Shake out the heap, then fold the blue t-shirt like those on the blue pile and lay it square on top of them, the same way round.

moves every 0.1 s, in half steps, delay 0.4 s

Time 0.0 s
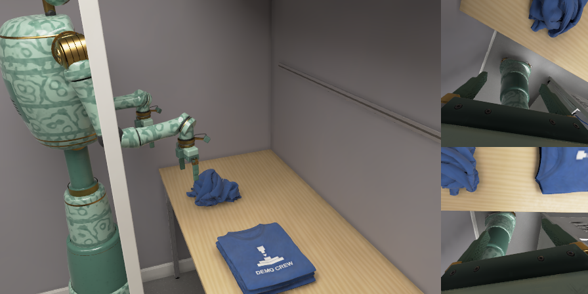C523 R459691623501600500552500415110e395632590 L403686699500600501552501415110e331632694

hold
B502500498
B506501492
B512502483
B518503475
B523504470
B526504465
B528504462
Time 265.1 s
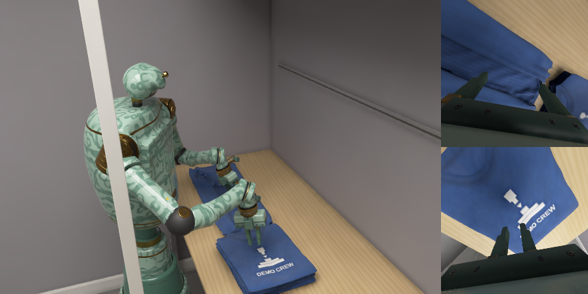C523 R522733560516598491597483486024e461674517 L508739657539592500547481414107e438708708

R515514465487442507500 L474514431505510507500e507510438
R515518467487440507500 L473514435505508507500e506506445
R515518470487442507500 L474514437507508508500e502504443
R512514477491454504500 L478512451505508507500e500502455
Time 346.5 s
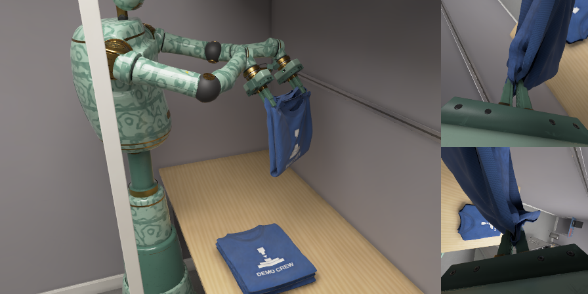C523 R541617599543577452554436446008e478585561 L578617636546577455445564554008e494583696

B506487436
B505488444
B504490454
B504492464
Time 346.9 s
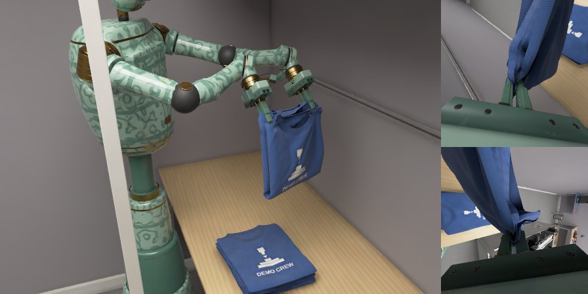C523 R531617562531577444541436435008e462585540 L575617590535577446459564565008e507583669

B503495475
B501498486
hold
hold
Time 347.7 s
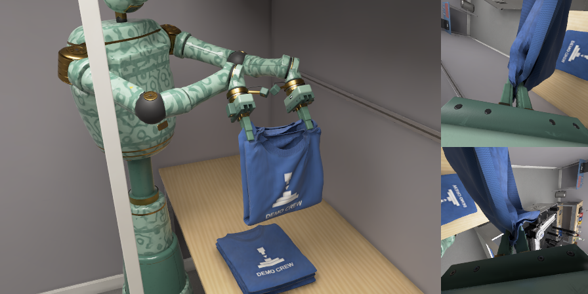C523 R516617534520577439528436428008e447585527 L564617552524577440472564571008e513583646

hold
hold
hold
hold
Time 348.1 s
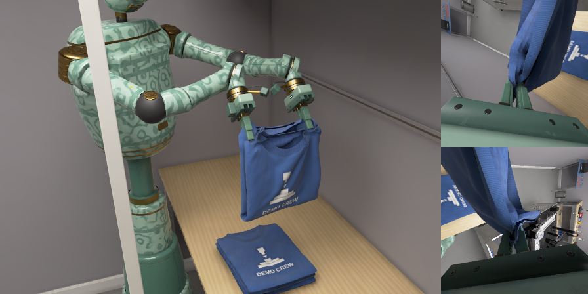C523 R516617534520577439528436428008e447585527 L565617552523577440472564572008e513583646

hold
hold
hold
hold
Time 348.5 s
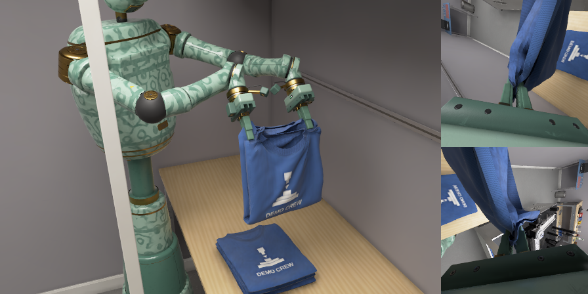C523 R516617534520577439528436429008e447585527 L565617553523577440472564571008e513583646

hold
hold
hold
hold
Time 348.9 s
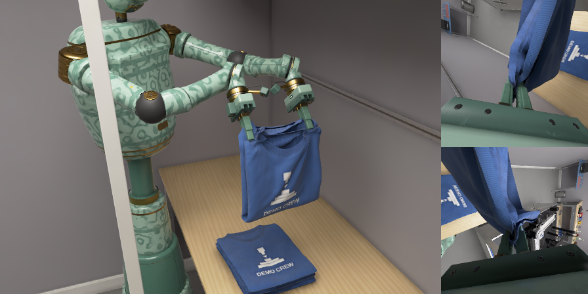C523 R516617534520577439528436429008e447585527 L565617553523577440472564571008e513583646

hold
hold
R499502502 L499502502
R499510502e501504498 L497510501e498516499
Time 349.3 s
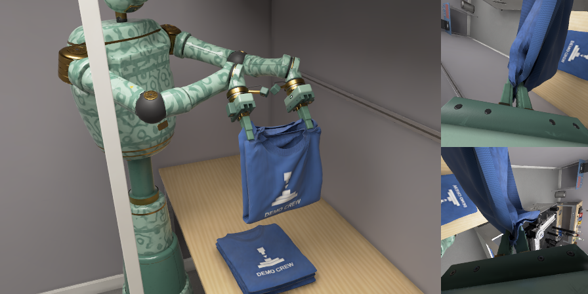C523 R516617534520577439528436429008e447585527 L565617553523577440472564571008e513583646

R497522501e501510494 L497520501e497530496
R498530499e501520494 L498530499e497540496
R498536499e502528496 L500538500e497544496
R500546500e501534498 L500546500e496548498
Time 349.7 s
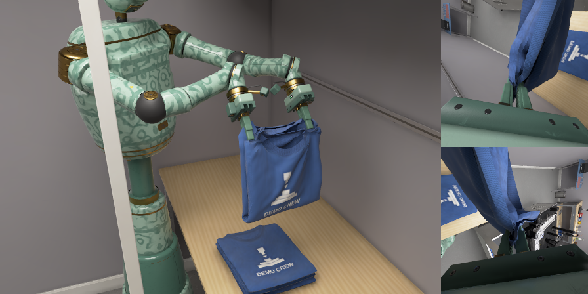C523 R517618534520577439528436429008e447586527 L565618553523577440472564571008e513584646

R500550500e501536498 L497550501e496550498
R497544501e501534498 L497544501e496548498
R497536501e502530496 L497536501e498542499
R497536501e502532496 L498534499e501540498
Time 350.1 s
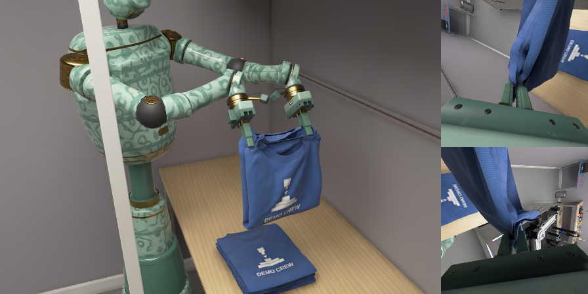C523 R516625534520577439528436429008e447591526 L565625553523577440472564572008e512594645

R498540499e502536496 L499540502e501544498
R500542500e501536498 L499542502e500546500
R500538500e501534498 L499540502e500544500
R499536502e501532498 L499536502e501542498
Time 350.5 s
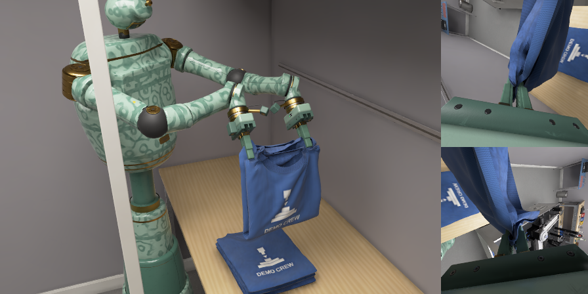C523 R516635534520576439528436429008e447599526 L564635553523577440472564571008e511603645

R497536501e502532496 L500536500e501540498
R497540501e502536496 L500540500e501544498
R498542499e502538496 L498542499e500548500
R500544500e504538497 L497544501e500548500
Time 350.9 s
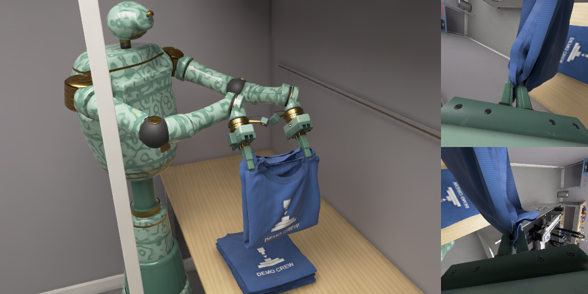C523 R517643534520577439528436429008e447604525 L565643553523577440472564571008e511611645

R499540502e504534497 L499540502e500544500
R499536502e504532497 L499536502e502542501
R497538501e504534497 L497538501e503542499
R497538501e502532496 L499536502e503542499
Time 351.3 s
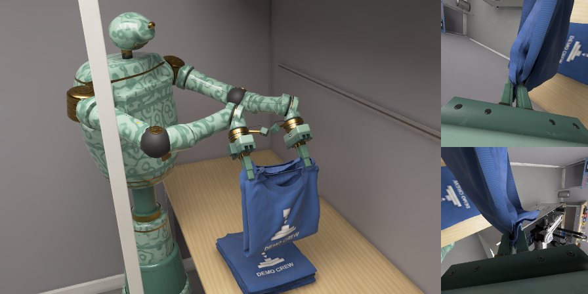C523 R516652534520577439528436429008e448612525 L565652553523577440472564571008e511620645

R500536500e504530497 L500536500e503542499
R500536500e504530496 L500538500e503542499
R499538502e504532496 L497540501e502544501
R497536501e504530496 L499536502e504542502
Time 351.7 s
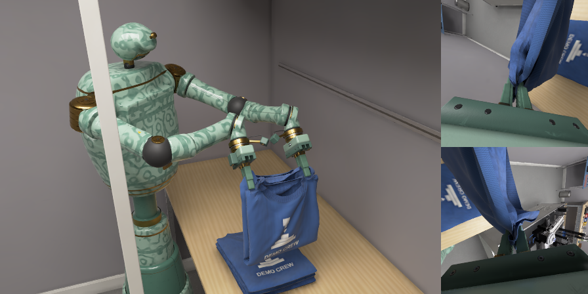C523 R516662534520577439528436429008e448621524 L564662553523577440472564572008e512632645

R497538501e504530496 L499538502e504544500
R498538499e504528496 L497538501e503546499
R500536500e504524496 L498536499e503544499
R500528500e505518494 L498528499e506540501
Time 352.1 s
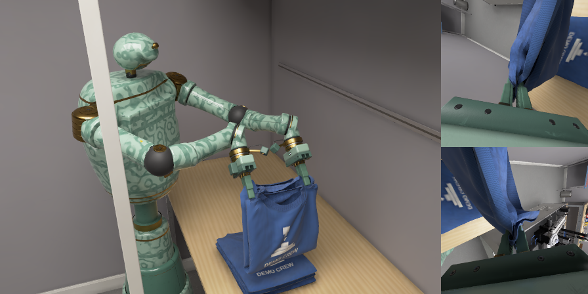C523 R517670534520577439528436428008e449628523 L565670553523577440472564572008e512641645

R497518501e505510494 L497518501e506534501
R497508501e504498496 Le503520499
Re501492498
hold
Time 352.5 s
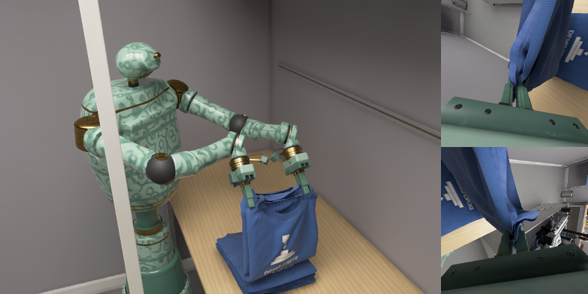C523 R517678534520577439528436429008e450633522 L565678552523577440472564571008e513651645

hold
hold
hold
hold
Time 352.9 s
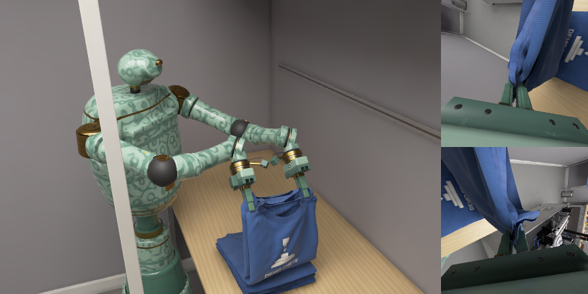C523 R516680534520577439528436428008e451632521 L564679553523577440472564571008e513653645

hold
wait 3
R499500497500504500500 L501500494496502498500
R499500493502506501500 L504498484494504495500
R501498489502508501500 L506498474490506493500
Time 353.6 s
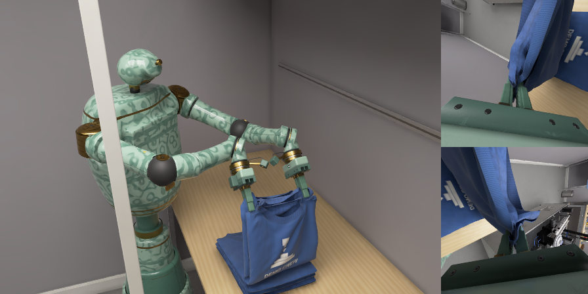C523 R516680534520577439528436428008e451633521 L564680553523577440472564571008e513653645

R503498486503512499500 L507498468487508491500
R502500487503514499500 L508500466483510489500
R501500489504514500500 L507502468483510489500
R500504491502512501500 L506508470482508491500
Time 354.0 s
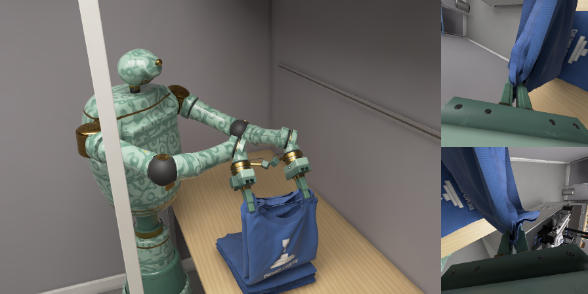C523 R517680533517577439525437427008e451632522 L565680549523574436476568569008e513653643

R499510493500512500500 L506512470484506492500
R500518496500512500500 L506518474486506493500
R499524497500510500500 L503522481488504492500
R497526505 L497526496492502494500
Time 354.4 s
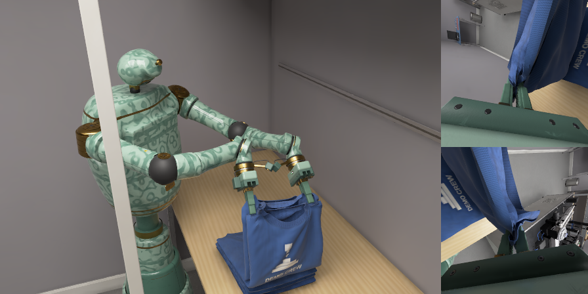C523 R517680530512579440519438424008e452632523 L567680543523565428484576563008e511654640

R495526513499500497500 L495524511
R493522519497498496500 L491522522
R488518523497498496500 L488518528501500503500
R487516525499498497500 L489518530
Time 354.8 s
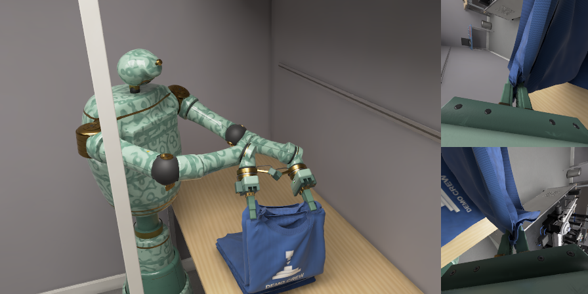C523 R517685529507579439514438422008e453634525 L568685538523557421490582557008e508655636

R490516524499496497500 L487516529502500501500
R490516524499496497500 L487516529502500501500
R489516526498496499500 L489514530502498501500
R489514526500496500500 L489514530502498501500
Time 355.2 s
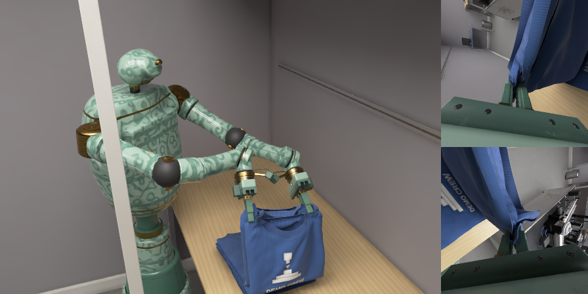C523 R515690534509578438514437424008e453637526 L566690543523557421490582556008e508662643

R490512524500496500500 L489512530504498502500
R490508520499496497500 L492508525
R493506514 L491506518
L495502511500500500500
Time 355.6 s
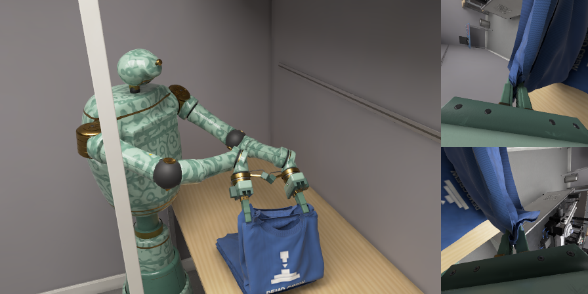C523 R514693539512577437516436425008e453638527 L564693550524559423488581558008e508667651

hold
hold
hold
hold
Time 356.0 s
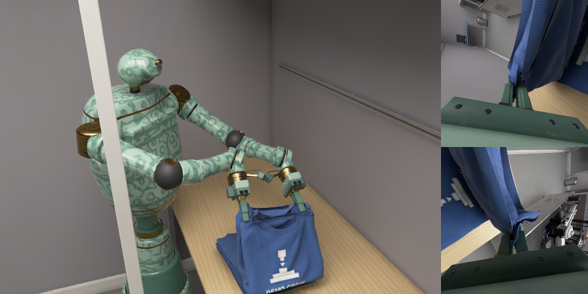C523 R512695542514577437517436425008e454639528 L562695554524560424487580559008e508669655

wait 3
R495502509 L496502507
R492506516498498499500 L492506516502498501500
R490512524499494497500 L487512529
R487516529499494497500 L485516537502498501500
R485518533499494497500 L485520537
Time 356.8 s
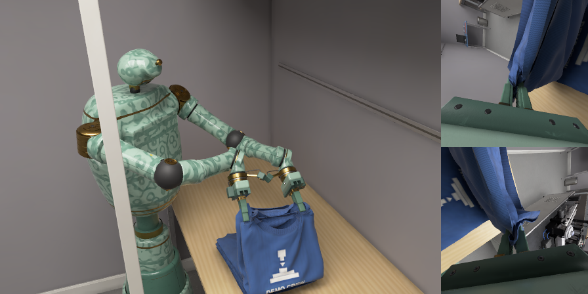C523 R512695542514577437517436425008e454639528 L562695554524560424487580559008e508669656

R485520533499494497500 L485520537501500503500
R486522531499496497500 L485522537503498504500
R487522529499496497500 L486522536
R487524529499494497500 L487524534502500501500
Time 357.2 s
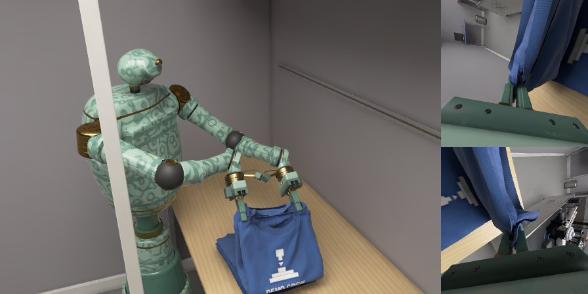C523 R510698547517576437518435426008e454640529 L560698559525561425485579560008e507672661

R487526529 L486526536501500503500
R487526529501496498500 L485526533501498503500
R488526528499496497500 L486528531
R488528528499496497500e498528517 L488530532
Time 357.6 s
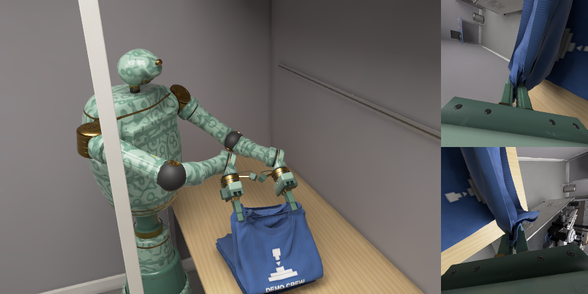C523 R508703554521575438520434428008e455644533 L557703568525563426483578561008e505676671

R489530526499496497500 L489528530501500503500
R489530526501496498500 L489530530
R489530526501496498500 L487530529
R489532526499496497500 L487530529500498500500
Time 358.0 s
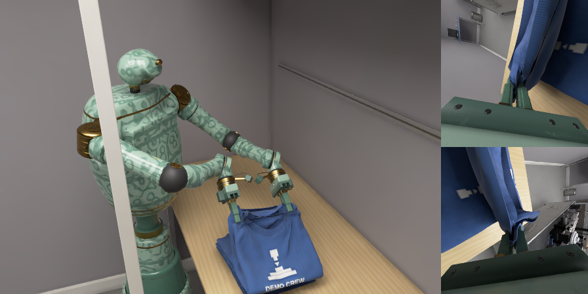C523 R505709560524574438522433429008e455649536 L554709575525564427482577561008e502679678

R490530524499494497500 L489532530
R490530524 L488532528500498500500
R490532524501496498500 L488532528500498500500
R490534524502496496500 L488534528500498500500
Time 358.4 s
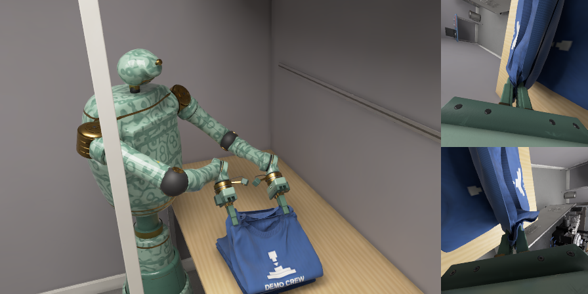C523 R503715565526574439523433429008e455652539 L552715581524564427480577561008e500680682

R490532524502496496500 L490534529500498500500
R490534524501496498500 L491534527500498500500
R491532522501496498500 L491534527500498500500
R493534523 L490534524500498500500
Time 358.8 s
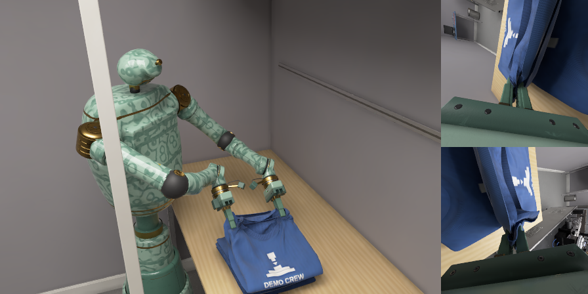C523 R501723571530574440525433430008e454658544 L550723588525564428479577561008e496682688

R491536522 L490534524
R491536522500498500500 L492536525
R491534522 L493536523
R493528519 L494530517
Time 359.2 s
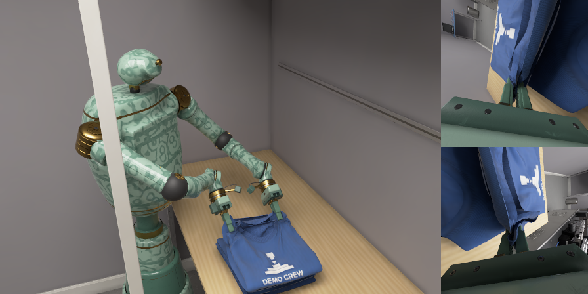C523 R499730576532574441525433430008e453663549 L548731593526564428478577560008e493684692

R495520513 L495522513500498500500
hold
R498502504 L499502502
hold
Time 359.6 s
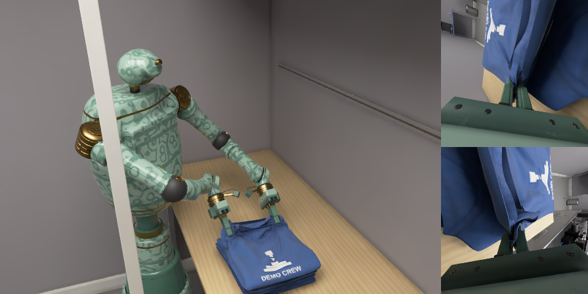C523 R498738580533574441526433431008e451668555 L546738598526564428478577560008e491685695

hold
hold
R498500504 L497500505
R496504507 L495504509
R496508512 L495508513
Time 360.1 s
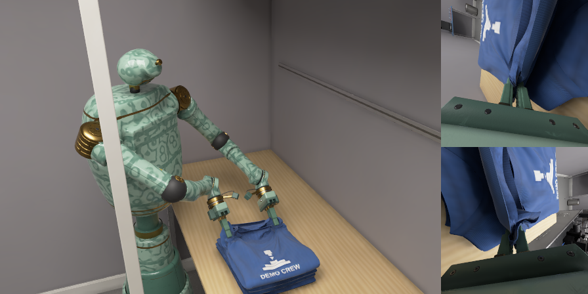C523 R497740582533574441526433431008e451668556 L546740599527564428477577560008e490685695

R495508515501500498500 L494510517
R494510517 L493510519500502500500
R493512519 L493512519
R495514520499498497500 L495514520
R496512516 L494514517
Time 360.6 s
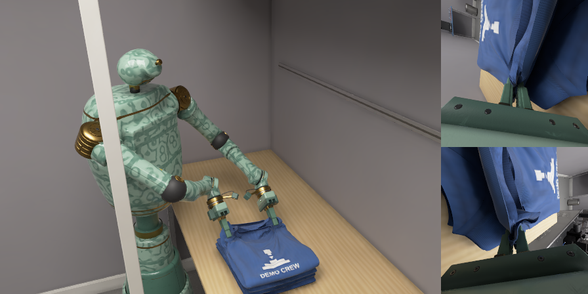C523 R497742583533574441526433431008e451669558 L545742601527564428477577560008e489685697

R495510513499498497500e489518512 L495512513
R495508509e487520509 L497508510
L499506506
hold
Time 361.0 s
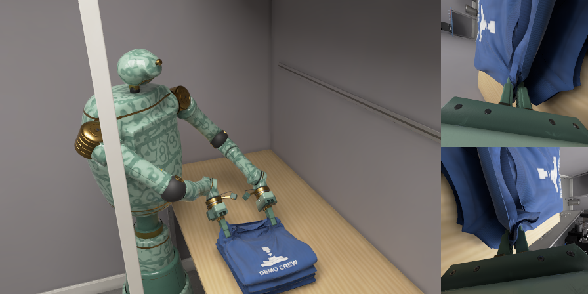C523 R496744587534573441525433431008e450671561 L544744605526564428478577560008e489684699

hold
hold
hold
R499500502500500500521 L499500502503500499521
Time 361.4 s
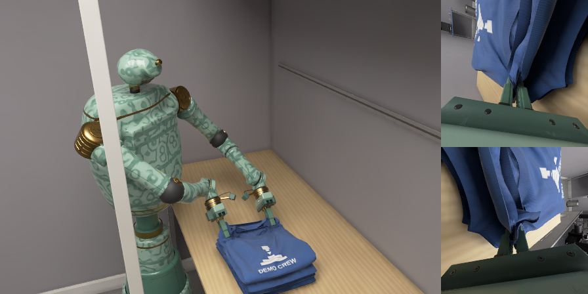C523 R495746589535572441525432431008e448674563 L543746607526564428478577560008e488684700

hold
hold
hold
L501502498
hold
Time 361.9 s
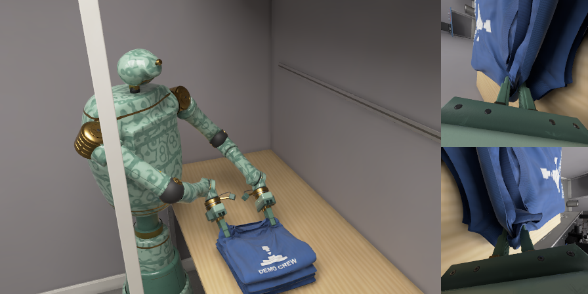C523 R495746589535572441525432432029e448674563 L543745607527564428478577560028e488684700

hold
hold
hold
hold
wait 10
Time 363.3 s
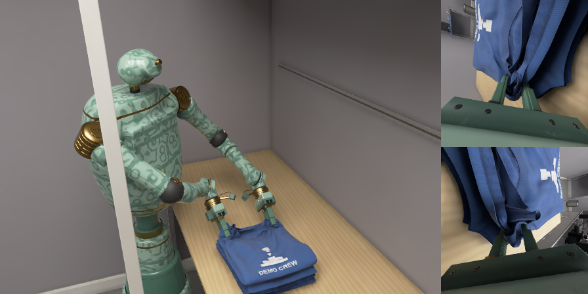C523 R495746589535572441525432431029e448674563 L543746607527565428478576561029e488684700

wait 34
R501500498
hold
hold
hold
hold
hold
hold
hold
R497500505 L498500504
R494500512 L495500511
R492498521503498499500 L492500521
R490496529 L490498529
R489496530503498499500e490512515 L488498532
R491494531503498499500e484518514 L489496530502498501500e486494527
R490492529504498497500 L489494530e486494527
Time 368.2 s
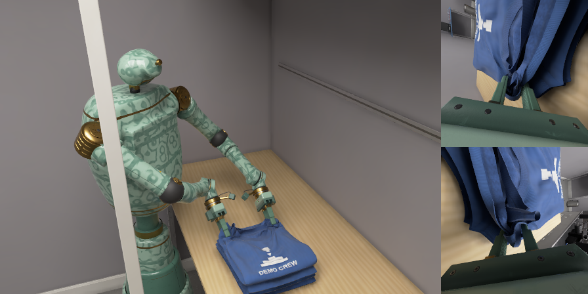C523 R495746590535573441525432431029e448674564 L543746608527564428479577561028e488683702

R490490529505498498500 L490490529502500501500
R491488527506498501500 L492486525502500501500
R492484525508498502500 L493484523504500502500
R493486519508498502500 L493484519504500502500
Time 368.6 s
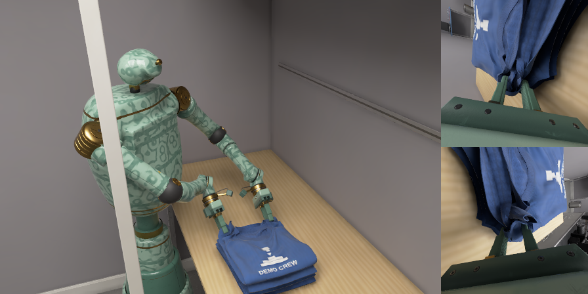C523 R493745597537574443526433430029e445677567 L541745615527565429478576561029e485682708

R494486512506500501500 L494486512504500502500
R494480512506500501500 L495480513507500504500
R493468514510500503500 L497468514512500504500
R491450513517500506500 L496448516519502507500
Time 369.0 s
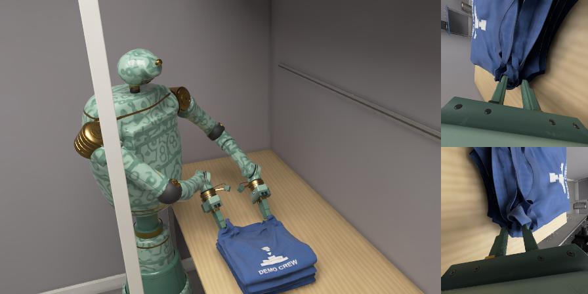C523 R491743602537576447527437428029e445677567 L539743620527566430477575562029e485679713

R490436515521500508500e511484465 L496436516524502510500
R491430509521500511500e521470463 L501428512529500510500
R496428500519502512500e522468462 L502426505530500511500
R498428490519504512500 L506426496529500510500
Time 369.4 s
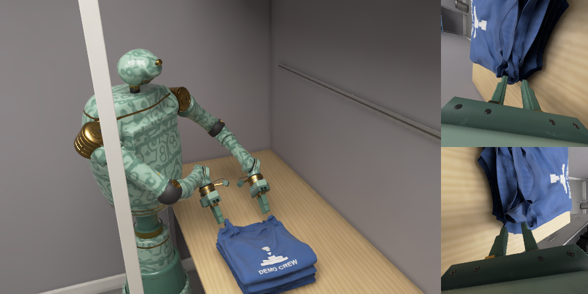C523 R489737605536581453529443423029e446676564 L538737623525572435475569567029e487674717

R501430480518504514500 L510428485526502511500
R503434472516502513500 L512432472526502511500
R506438467514502512500 L513438466526502511500
R507450468511502510500 L511448470521500508500
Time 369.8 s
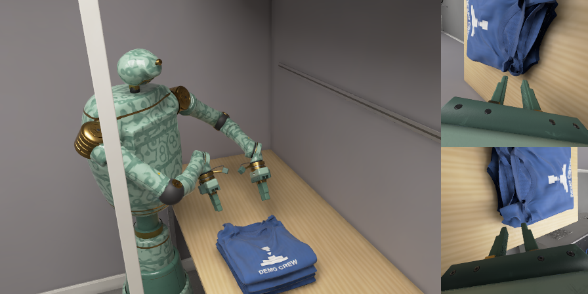C523 R488723607531589465532456416029e449672557 L538723626520584449471555579029e493668717

R506466476507502508500 L510462476513500505500
R502484487 L505480487
R501494498 L502494496502500501500
R500498500 L497500501
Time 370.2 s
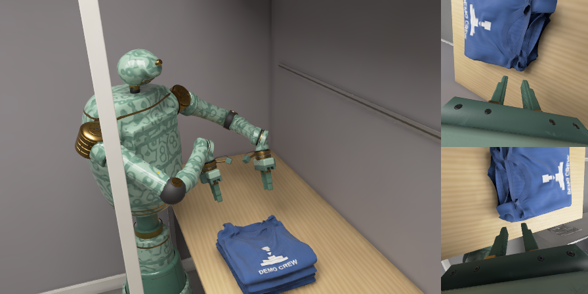C523 R489708601522595477533471410029e452663545 L541708620513594467468535588029e507663703

hold
R499502497500500500513 L499502497500502500513
R503516495 L501514494502502501500
R505532489e480534503 L504530488
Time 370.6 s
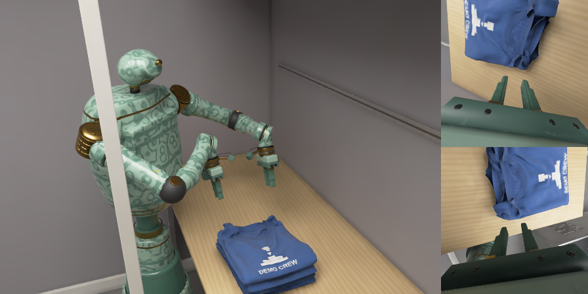C523 R489704599519596480534474409029e452661544 L542704618511595472467531589029e509662700

R510550485499502502500e471546503 L507550481502500501500
R513562480e467548503 L509564473502502501500
R514570476500502500500 L510570471502502501500
R514572476500502500500 L512572472503502499500
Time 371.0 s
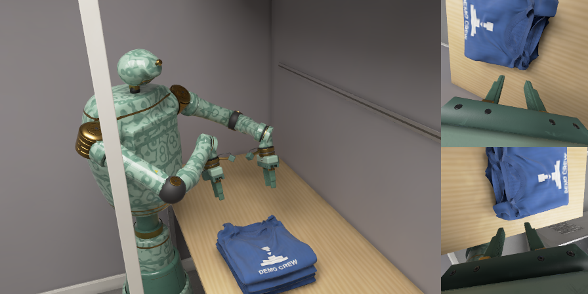C523 R490707598519596480534474409042e450665544 L542707617511595472467530590042e509663698

R514572476500502500500 L511572474504502500500
R514568478500502500500 L509568473
R512556481500502500500 L507554477
R507540486 L506540483501502498500
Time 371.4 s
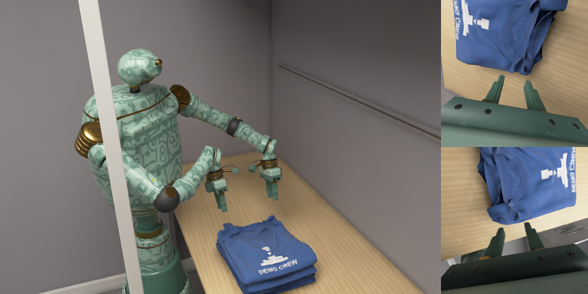C523 R493720593517596479532474409042e444674545 L545720612509596474468528591042e507670690

R504520493 L505520491
R501506498 L501506498500500500500
hold
hold
